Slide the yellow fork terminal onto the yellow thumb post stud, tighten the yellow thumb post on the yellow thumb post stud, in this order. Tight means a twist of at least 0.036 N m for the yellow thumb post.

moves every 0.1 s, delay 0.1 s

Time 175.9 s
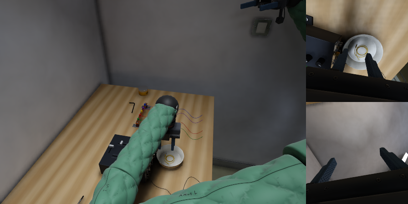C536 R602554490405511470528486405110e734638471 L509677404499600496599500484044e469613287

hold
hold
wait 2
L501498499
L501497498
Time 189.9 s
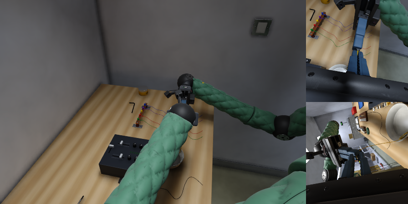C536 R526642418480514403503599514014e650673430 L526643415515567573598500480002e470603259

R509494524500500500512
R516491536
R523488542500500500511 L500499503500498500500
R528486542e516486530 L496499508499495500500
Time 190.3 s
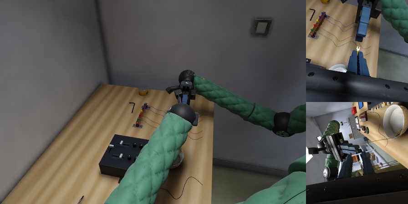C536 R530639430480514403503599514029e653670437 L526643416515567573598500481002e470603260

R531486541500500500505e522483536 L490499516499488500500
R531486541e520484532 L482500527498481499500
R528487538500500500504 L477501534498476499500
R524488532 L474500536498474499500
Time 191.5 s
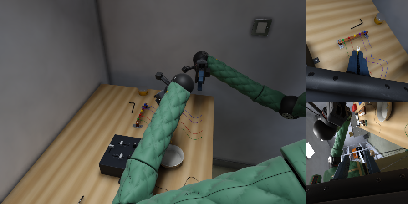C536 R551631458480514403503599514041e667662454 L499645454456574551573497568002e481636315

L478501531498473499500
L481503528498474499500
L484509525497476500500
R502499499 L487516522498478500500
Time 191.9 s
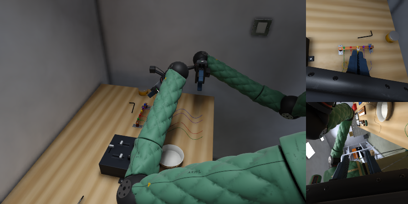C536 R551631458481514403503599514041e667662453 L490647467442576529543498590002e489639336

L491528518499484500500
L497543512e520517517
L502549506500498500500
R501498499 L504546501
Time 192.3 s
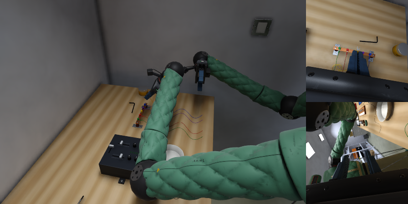C536 R551631458481514403503599514041e667663453 L487662473438577516526500597002e496645343

L505536499
L505528498
L503516499
hold
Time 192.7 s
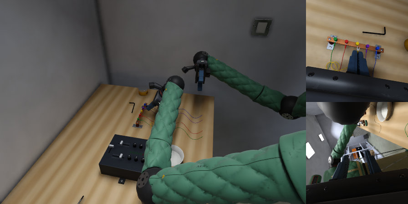C536 R551630458480514403503599514041e667663453 L489676473438577517526500597002e499649341

hold
hold
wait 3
L500498499
R501499499
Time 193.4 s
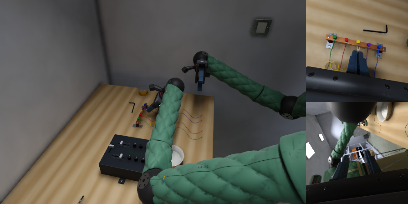C536 R551631458481514403503599514041e667663453 L489677473438577517526500597002e499649341

hold
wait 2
L500500500
L498502500
L497503500
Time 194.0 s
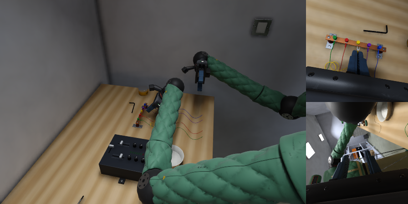C536 R551631458480514403503599514041e667663453 L488677473438577517526500597002e499649341

L497503500
L497503499
L498503499
L499504499
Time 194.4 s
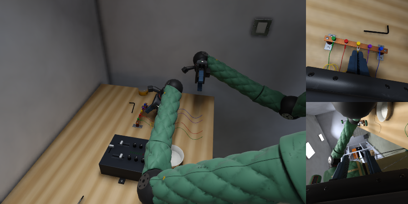C536 R551631458480514403503599514041e667663453 L486679473438577517526500597002e499649340

L500504500
L500504500
L501502500
hold
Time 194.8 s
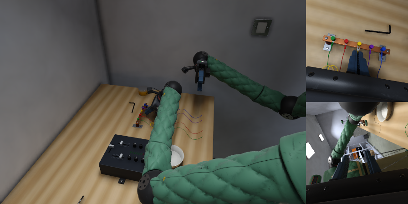C536 R551631458480514403503599514041e667663453 L486682474438577517526500597002e499650340

L501499499
L501499499
L501500500
hold
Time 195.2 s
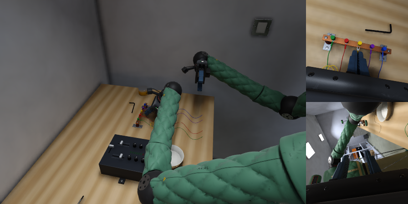C536 R551631458480514403503599514041e667663453 L486682473438577517526500597002e499650340

L501498499
L501498499
hold
hold
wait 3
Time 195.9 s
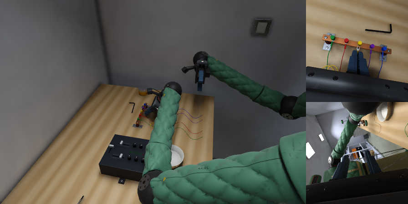C536 R551631458480514403503599514041e667663453 L486682474438577517526500597002e499650340

L501498500
hold
L501497500
L500498500
L499498500
L498498500
L497498500
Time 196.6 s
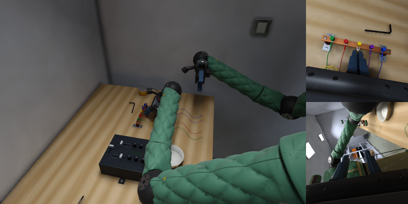C536 R551631458480514403503599514041e667663453 L485682474438577517526500597002e499650340

L498498501
L498498501
L498498500
L498498500
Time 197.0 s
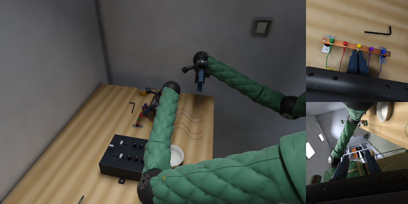C536 R551631458481514403503599514041e667663453 L484682474438577517526500597002e499649340

hold
L500498500
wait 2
L500499500501500504500
L499500500502500507500
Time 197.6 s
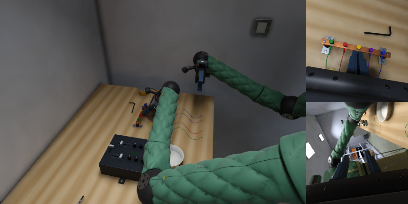C536 R551631458480514403503599514041e667663453 L484682474438577517526500597002e499649340

L499500500501500506500
hold
hold
L501498499
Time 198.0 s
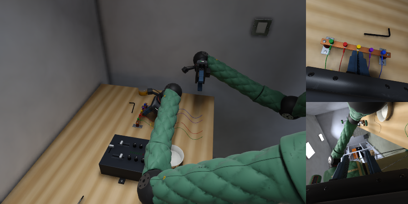C536 R551631458480514403503599514041e667663453 L484682474433572517525500597002e499649340

hold
hold
hold
L501499500500500500516
hold
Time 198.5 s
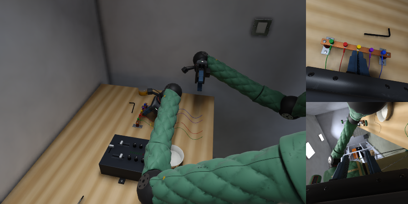C536 R551631458481514403503599514041e667663453 L484682474433572517526500597004e499649340

hold
hold
L501498499
hold
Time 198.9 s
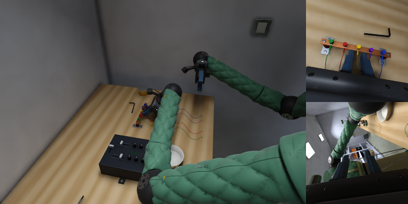C536 R551631458480514403503599514041e667663453 L484682474433572517526500597018e499649340

hold
hold
hold
L500494500
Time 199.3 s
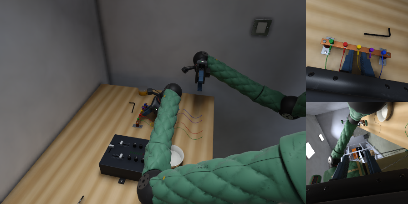C536 R551631458480514403503599514041e667663453 L484682474433572517526500597018e499649340

L500490500
L500485500
L501482500502499500500
L500484500507492496500
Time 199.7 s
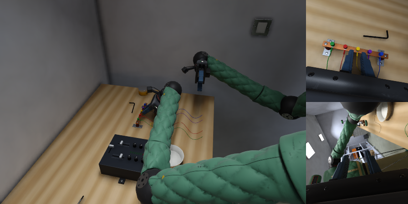C536 R551631458480514403503599514041e667663453 L483677474433572518525499597018e498648340

L500489500513484491500
L500493500519474486500
L499494500523466482500
L499495500524462481500
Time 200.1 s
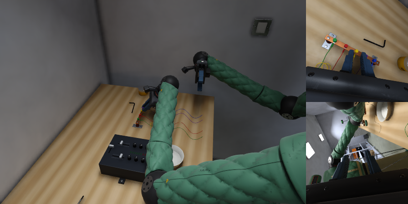C536 R551631458480514403503599514041e667663453 L483674475443581515488473595018e505654342

L499497499522460482500
L499499500520458482500
L499499500519457482500
L499499500516456483500
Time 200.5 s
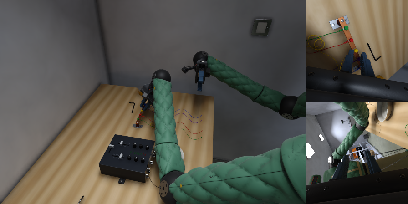C536 R551631458481514403503599514041e667663453 L482674475459591511430461559018e519663349

L499499500514454483500
L499500501512454484500
L499501500510453485500e537502537
L498500500507454486500
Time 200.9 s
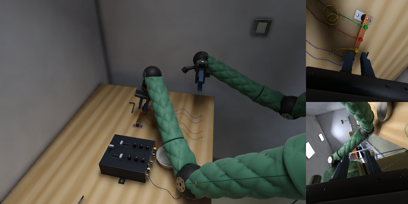C536 R551631458481514403503599514041e667663453 L481675475477597506403478494018e535667361

L499500500505453486500
L498499500503451486500
L499500500501452487500
L499498500501452491500
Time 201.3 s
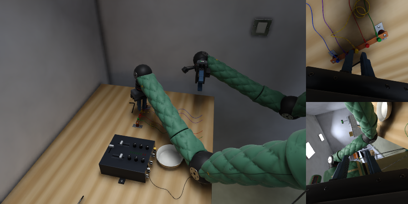C536 R551631458480514403503599514041e667663453 L480676475496600501427498432018e548664375

L500499499500452495500
L500498500500452499500
L500497500500453500500
L500497499500460501500
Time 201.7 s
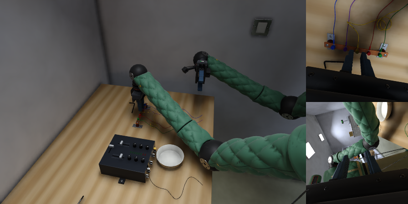C536 R551631458480514403503599514041e667663453 L480676475501600501488501401018e558661384

L500498499500471501500
L500498499500483501500
hold
hold
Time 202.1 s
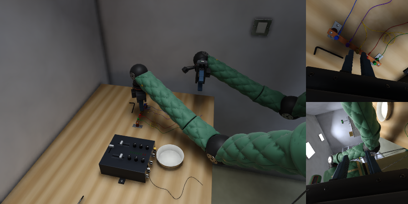C536 R551631458480514403503599514041e667663453 L480676476500600501516501401018e563660387

hold
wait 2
L499499498
hold
hold
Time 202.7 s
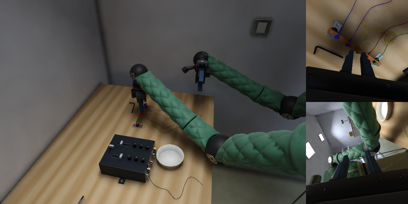C536 R551631458480514403503599514041e667663453 L479676475499600501516501401018e563660387

hold
L501503499
L501508499
L501509499
L500506499
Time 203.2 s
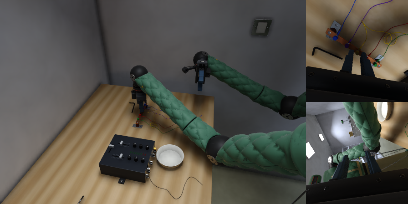C536 R551631458480514403503599514041e667663453 L480679475499600501516501401018e563661386

hold
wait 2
L500499499500500500482
hold
hold
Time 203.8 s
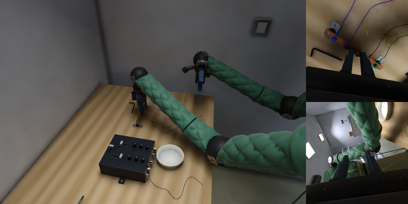C536 R551631458480514403503599514041e667663453 L480680475499600501516501401018e563661386

L500498498
hold
hold
L500498499500512500500
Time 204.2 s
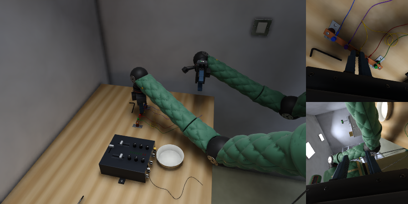C536 R551631458480514403503599514041e667663453 L480680475500600500516501401009e563661386

L500498499500535500500
L500498499500552500500
L500498499500557500500
L500498499500558501500
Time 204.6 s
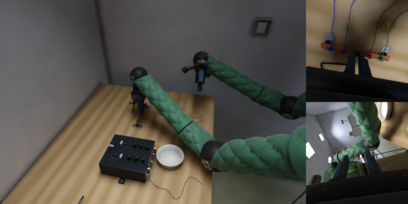C536 R551631458480514403503599514041e667663453 L480680475500600501454501411009e554663379

L500498499500557501500
L500498499500557501500
L500498499500558501500
L500498499500558501500
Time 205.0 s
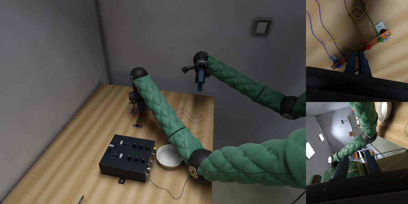C536 R551631458480514403503599514041e667663453 L480680475500600501404500473009e540664370

L500498499500559501500
L500498499500558501500
L500498499500558501500
L500498499500558501500
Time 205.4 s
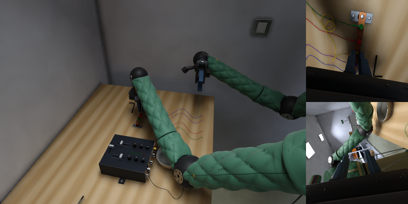C536 R551631458480514403503599514041e667663453 L480680475501600501416500554009e526661362

L500498499500558501500
L500498499500557501500
L500498499500557502500e474482493
L500498499500559502500
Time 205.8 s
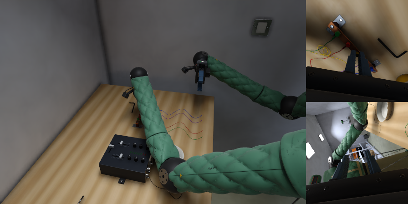C536 R551631458480514403503599514041e667663453 L480680475501600501482500598009e513655356

L500498499500558501500
L500498499500558501500
L500498499500559501500e478480498
L500498499500545501510
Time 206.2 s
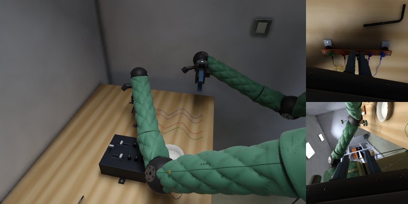C536 R551631458480514403503599514041e667663453 L480680475500600501561499579009e503647352

L500498499500524501508
hold
hold
L501498500500487500500
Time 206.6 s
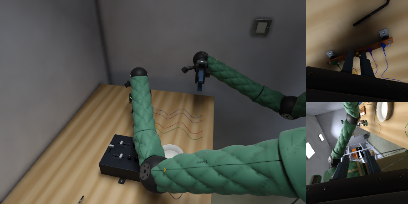C536 R551631458481514403503599514041e667663453 L480680475500600501576500564017e500645351

L501498500500465500500
L501498500500449500500
L502498500500444500500e526515517
L502499500500443500500
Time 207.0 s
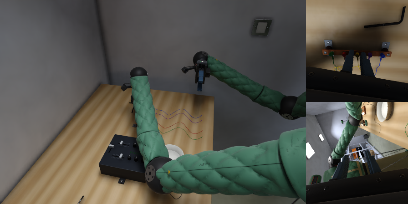C536 R551631458480514403503599514041e667663453 L479680475500600501523499597017e507651354

L502499500500443500500
L502499499500442500500
L501498499500443500500e530512521
L501499500500443500500
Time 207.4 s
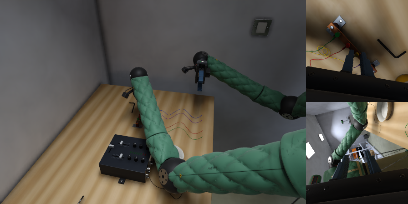C536 R551631458481514403503599514041e667663453 L479680475500600501443499582017e519658359

L502499500500443500500
L501498500499443500500
L501498499499442500500
L501498500500443501500
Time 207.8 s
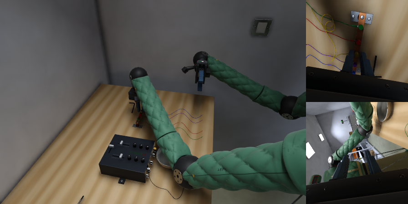C536 R551631458481514403503599514041e667663453 L479680475501600501401500514017e532662366

L502498500500443501500
L501498500500443500500e532498527
L501498499500443500500
L501499499500442500500
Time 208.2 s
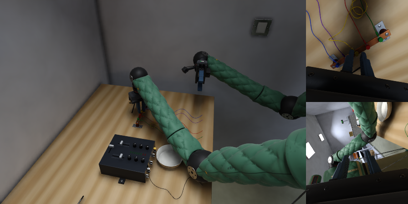C536 R551631458480514403503599514041e667663453 L480680475500600501423501436017e547664374

L501498499499443500500
L501498500499443500500
L500498500500443500500
L500498500500443501500
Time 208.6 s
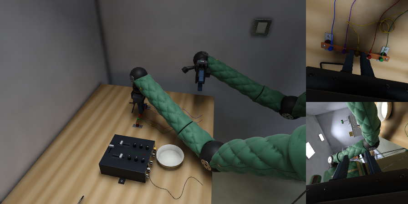C536 R551631458481514403503599514041e667663453 L480680475501600501496501400017e560662383

L500497500500442501500
L501497500500456501500
L501498499500478500500
L499498498500494500500
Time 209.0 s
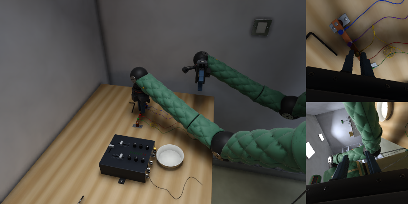C536 R551631458480514403503599514041e667663453 L480680475500600501555500416017e569658390

hold
L499498499
L500499499500500501483
hold
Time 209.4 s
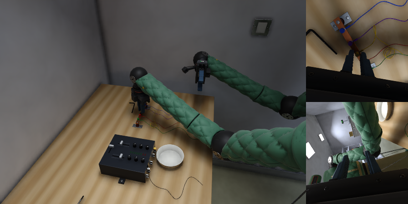C536 R551631458480514403503599514041e667663453 L480680475500600500555501417017e569658391

hold
L500498499
hold
hold
L500498499500513500500
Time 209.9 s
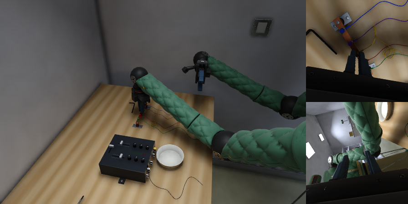C536 R551631458480514403503599514041e667663453 L480680475499600500555501417009e569658390

L500498499500535500500
L500498499500551500500
L499498499500556500500
L499498499500557500500
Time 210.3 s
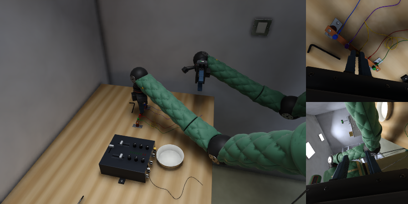C536 R551631458480514403503599514041e667663453 L480680475500600500506500400009e560661384

L500498499500558501500
L500498499500559501500
L500498499500559501500
L500498499500558500500
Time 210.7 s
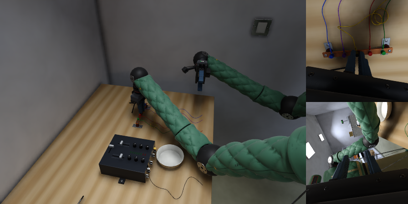C536 R551631458480514403503599514041e667663453 L480680475500600500430500429009e547664375

L500498499500558501500
L500498499500558501500
L500498500500559501500
L500498500500558501500
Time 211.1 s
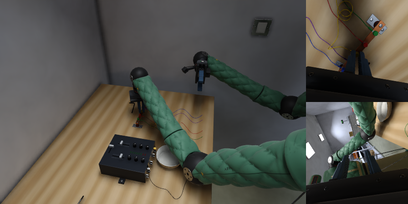C536 R551631458480514403503599514041e667663453 L480680475500600501400500504009e533662366

L500498500500558501500
L500498499500558501500
L500498499500559501500
L500498499500559501500
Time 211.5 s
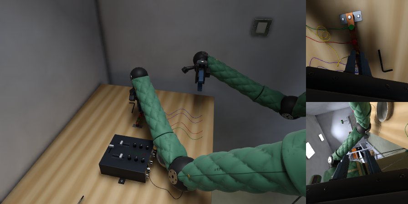C536 R551631458480514403503599514041e667663453 L480680475500600501435500576009e519658359

L500498499500559501500e472481493
L500498499500557501500
L500498500500557501500
L500498499500559501500
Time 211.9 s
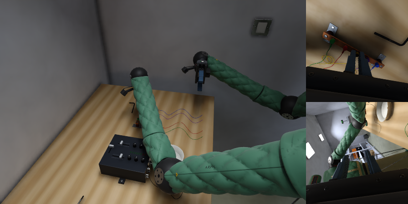C536 R551631458480514403503599514041e667662453 L480680475500600501513499599009e508651354

L500498499500559501500e478480498
L500498499500545501510
L500498499500523501508
hold
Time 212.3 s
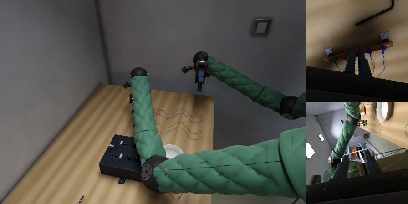C536 R551631458480514403503599514041e667663453 L480680475500600501575499566011e501645351

hold
L501497500500488500500
L501498500500467500500
L502498500500452500500
